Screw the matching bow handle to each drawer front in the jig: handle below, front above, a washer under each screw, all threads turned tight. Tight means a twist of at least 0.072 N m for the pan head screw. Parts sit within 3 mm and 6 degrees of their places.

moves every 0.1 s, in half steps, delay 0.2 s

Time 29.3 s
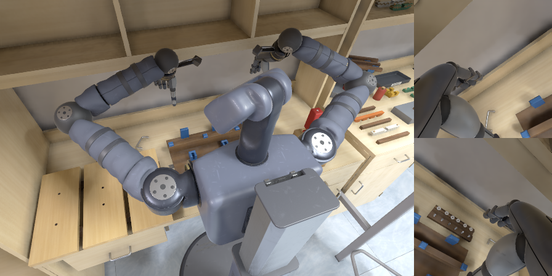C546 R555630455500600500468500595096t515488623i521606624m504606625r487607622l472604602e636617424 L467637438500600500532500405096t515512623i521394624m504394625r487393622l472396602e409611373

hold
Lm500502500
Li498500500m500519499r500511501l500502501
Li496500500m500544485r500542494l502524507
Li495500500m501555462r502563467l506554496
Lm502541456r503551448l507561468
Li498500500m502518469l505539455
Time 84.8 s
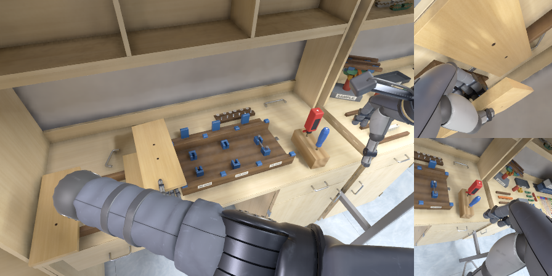C546 R582588332500600500531500595096t515488623i521606624m504606625r487607622l472604602e655538299 L467678365469469590510405471011t516463624i520437625m504437624r488438621l473436608e443607312

L595498544t503463479r500502500
L596498542
L597496541
L600496537r500504499
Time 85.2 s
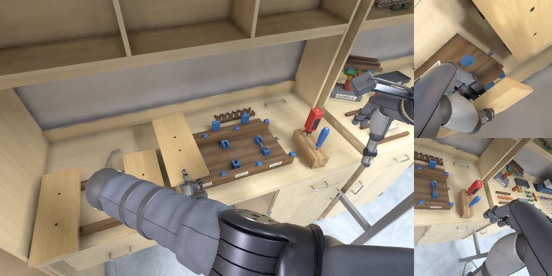C546 R582588332500600500531500595096t515488623i521606624m504606625r487607622l472604602e655538299 L487678375469469590510405471011t516463624i520437625m504437624r488438621l473436608e452618321

L601496533
L602496530
L602496528e577538543
L603498526
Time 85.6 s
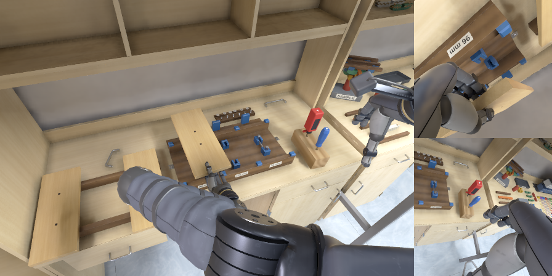C546 R582588332500600500531500595096t515488623i521606624m504606625r487607622l472604602e655538299 L506678382469469590510405471011t516463624i520437625m504437624r488438621l473436608e462625328

L603498524
L603498519504500501500
L603496518
L603496518
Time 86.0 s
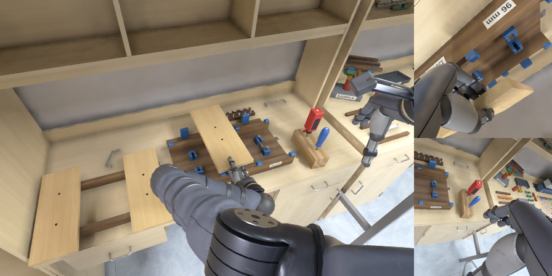C546 R582588332500600500531500595096t515488623i521606624m504606625r487607622l472604602e655538299 L530678389469469590510405471011t516463624i520437625m504437624r488438621l473436608e484635337

L604496516
L604496516
L604498516e599510510
L603500518
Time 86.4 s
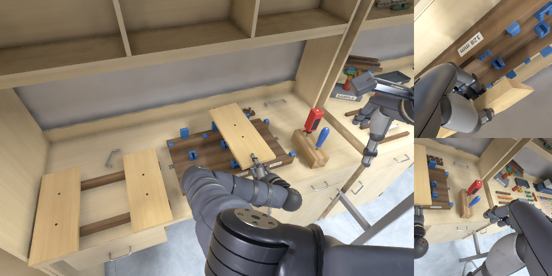C546 R582588332500600500531500595096t515488623i521606624m504606625r487607622l472604602e655538299 L552678393469469590510405471011t516463624i520437625m504437624r488438621l473436608e503641340

L599504516
L580520513502500501500t502463479i500523491m501509497
L554540509500502500500
L526554505500502500500
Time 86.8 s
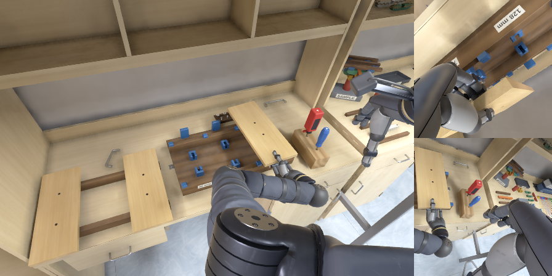C546 R582588332500600500531500595096t515488623i521606624m504606625r487607622l472604602e655538299 L571679396469469590510405471011t516463624i520437625m504437624r488438621l473436608e520642340

L506554502500500500500i496521491
L498534501
hold
hold
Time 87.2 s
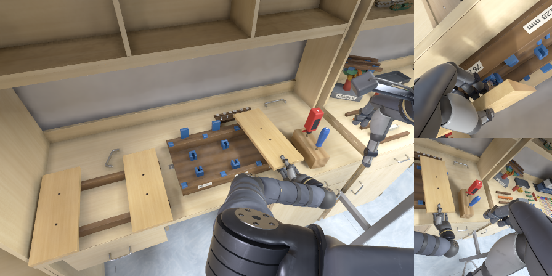C546 R582588332500600500531500595096t515488623i521606624m504606625r487607622l472604602e655538299 L579689398469472591509404474011t516463624i524437625m505436624r488437622l473436608e530645336

hold
hold
hold
hold
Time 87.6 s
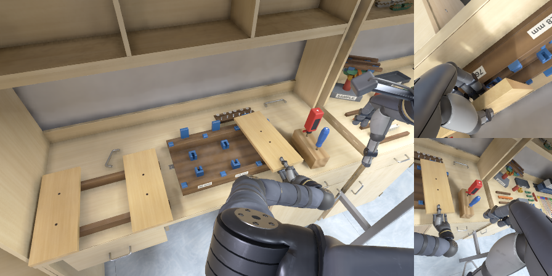C546 R582588332500600500531500595096t515488623i521606624m504606625r487607622l472604602e655538299 L579691398469473591509404475012t515463624i521436625m504436625r487438621l473436608e531645335

L499494498
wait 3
L497506503503504505500
L494514507500506506500
L494518507497504503500
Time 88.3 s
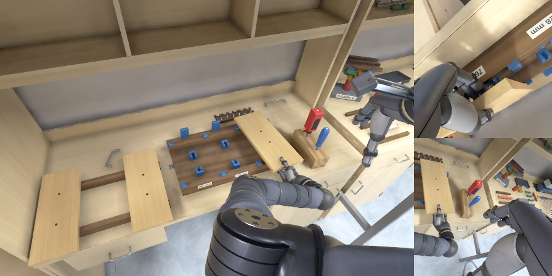C546 R582588332500600500531500595096t515488623i521606624m504606625r487607622l472604602e655538299 L579691398469473591509404475012t515463624i521436625m504436625r487438621l473436608e530645335

L497516503496502501500
L500516500492500498500
L500518500488500497500
L500518500485500494500
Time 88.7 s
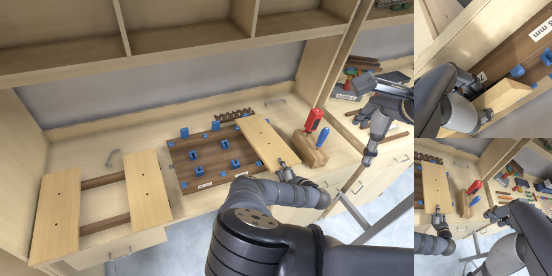C546 R582588332500600500531500595096t515488623i521606624m504606625r487607622l472604602e655538299 L578695399472478593510403480011t515463624i520437625m504436625r487438622l473436608e530646335

L498518501485500494500t504464480i500523491r500506498
L498512506490500497500
L497506510496500499500t504466481m500511496
L494504515498500499500
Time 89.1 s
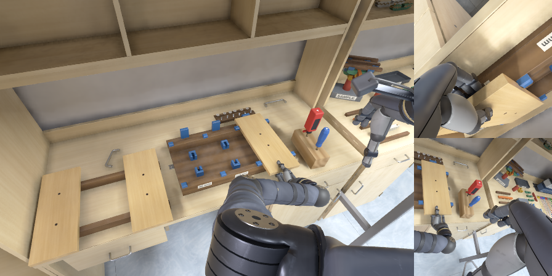C546 R582588331500600500531500595096t515488623i521606624m504606625r487607622l472604602e655538299 L578700399471489595506401490010t515461623i523436625m504436625r487437622l473436608e529646335

L493504517494500498500t502473487i496517494m500507498r501505498
L494504515t500490496i498506498m500502499r500501500
Lt500500499i500499500m501499500r500499500l500499500
Lt500501500i502497500m500497500r500497500l500498500
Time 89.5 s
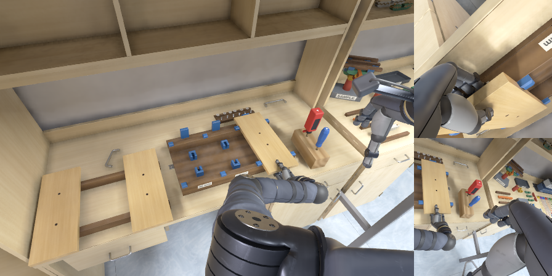C546 R582588331500600500531500595096t515488623i521606624m504606625r487607622l472604602e655538299 L577700401471491595505400493010t516462623i524437625m504437625r487438622l473436608e528645336

Lt500502500i501496500m500495500r500496500l500496500
Lt500502500i501495500m500495500r500495500l500495500
Lt500509500i500490501m500494500r500495500l500494500
Lt500511500i499489501l500497501
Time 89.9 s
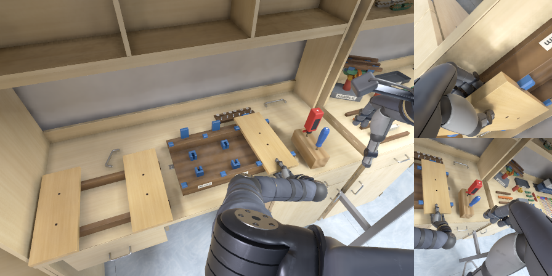C546 R582588331500600500531500595096t515488623i521606624m504606625r487607622l472604602e655538299 L577700402471492595505400494017t515467624i524436624m504433625r487434622l473433608e528645336

Lt500508500i498490501m500496500l500498501
Lt500503500i497491501m500499500
Lt500500501i497492501m500502500
Li497493501r501500500
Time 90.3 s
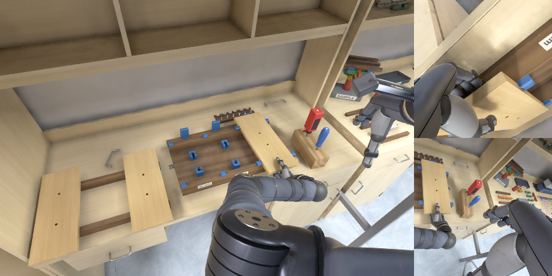C546 R582588331500600500531500595096t515488623i521606624m504606625r487607622l472604602e655538299 L577700402471493595505400494032t515476624i523430625m504428625r487430622l473428609e528645336

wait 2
Li499495501
L498500501
L505498483i500496501
L511498462
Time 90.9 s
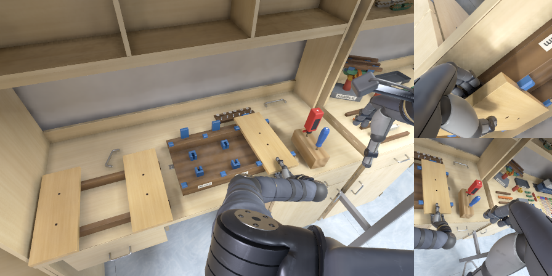C546 R582588331500600500531500595096t515488623i521606624m504606625r487607622l472604602e655538299 L577700402471493595505400494033t515476625i519426625m504430625r488430622l473428609e528645336

L522498438i502504500
L525492428i502508500
L521472435499498498500e501502496
L511450453498494493500e491492508
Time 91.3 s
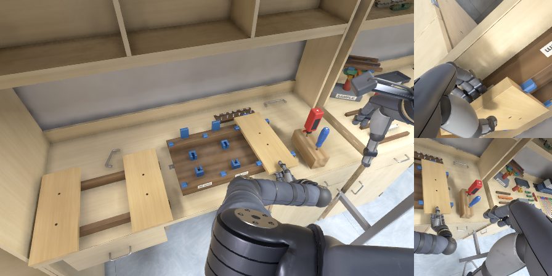C546 R582588332500600500531500595096t515488623i521606624m504606625r487607622l472604602e655538299 L580700393471493595505400494033t515476625i520425626m504430625r488430622l473428609e528648334

L501444475493486481500i500501499
L491450487488476471500
L485454494485470464500
L481456492486468463500
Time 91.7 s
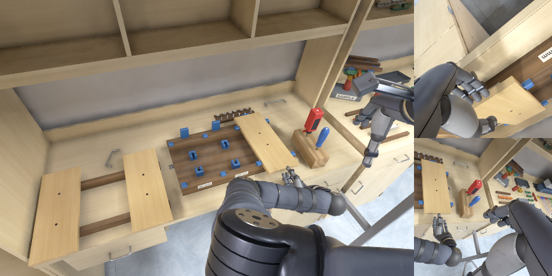C546 R582588331500600500531500595096t515488623i521606624m504606625r487607622l472604602e655538299 L581690384464500593496400498030t515476625i521431625m504430625r488430622l473428609e525646336

L481458492485468460500
L481458492485468460500
L481458494485468460500
L481460494485468460500
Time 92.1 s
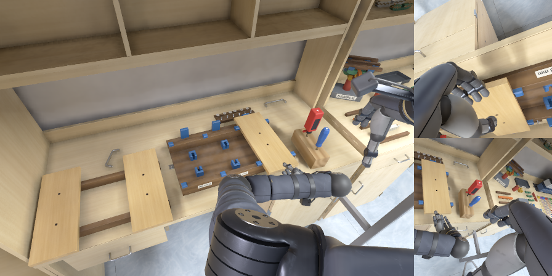C546 R582588331500600500531500595096t515488623i521606624m504606625r487607622l472604602e655538299 L577682382447523582467406505031t515476625i521430625m504430625r488430622l473428609e519646336

L479460492483468460500
L479458494483468460500
L479460494485468460500
L479460494485468460500
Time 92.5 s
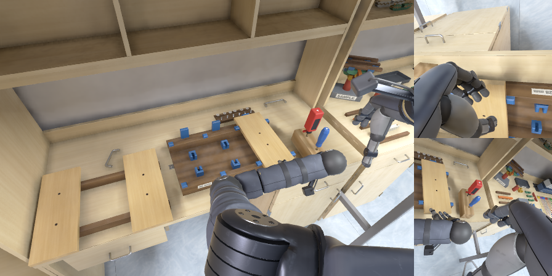C546 R582588331500600500531500595096t515488623i521606624m504606625r487607622l472604602e655538299 L573675380441546566442419506031t515476625i521430625m504430625r488430622l473428609e515647335

L477460493485468460500
L476458495485468460500
L474460495482468461500
L474462495482468461500
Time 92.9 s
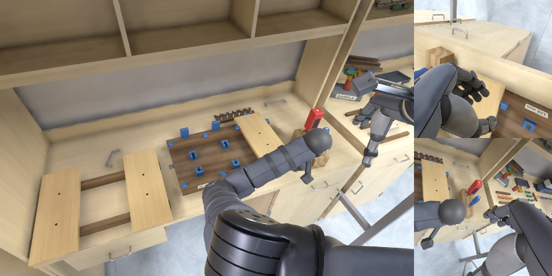C546 R582588331500600500531500595096t515488623i521606624m504606625r487607622l472604602e655538299 L569668378446570546420440498031t515476625i521430625m504430625r488430622l473428609e510649333

L474462495485468460500e465502490
L475462493485468460500e447492497
L473462494485468460500e438486499
L473464492483470460500e438488492
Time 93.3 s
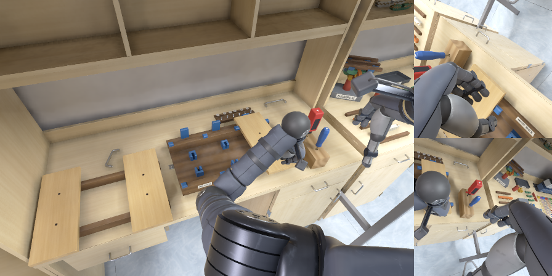C546 R582588331500600500531500595096t515488623i521606624m504606625r487607622l472604602e655538299 L564660376461589525408465483031t515476625i521430625m504430625r488430622l473428609e504651330

L475466493484472462500e451498482
L477470493485474466500
L483478495489478474500
L488484497491484481500
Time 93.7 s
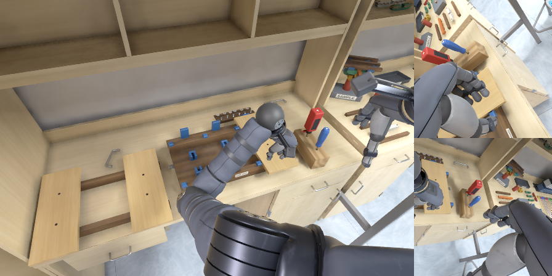C546 R582588331500600500531500595096t515488623i521606624m504606625r487607622l472604602e655538299 L560652374486599508407489465031t515476625i521430625m504430625r488430622l473428609e492649328

L494490498
L498496499499498498500
hold
hold
